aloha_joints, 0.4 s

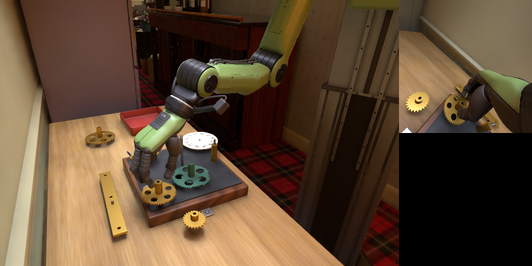R joints 13 8 88 -62 11, 575 -227 96, 5 -1 -100, 98 -18 5, 27, tips 15 25 124, 24 68 125, 6 68 125, -10 40 66. Torso joints 818. Base. Camera 864 145 430, -67 -59 -44, -67 74 1
[0.234, 0.133, 1.530, -1.083, 0.197, 0.29, 0.015, 0.025, 0.124, 0.024, 0.068, 0.125, 0.006, 0.068, 0.125, -0.010, 0.040, 0.066, 0.818, 0.000, 0.000, 0.000]

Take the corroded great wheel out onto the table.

[0.115, 0.152, 1.755, -1.191, 0.233, 0.29, 0.016, 0.025, 0.124, 0.024, 0.068, 0.125, 0.006, 0.068, 0.125, -0.010, 0.040, 0.066, 0.818, 0.000, 0.000, 0.000]
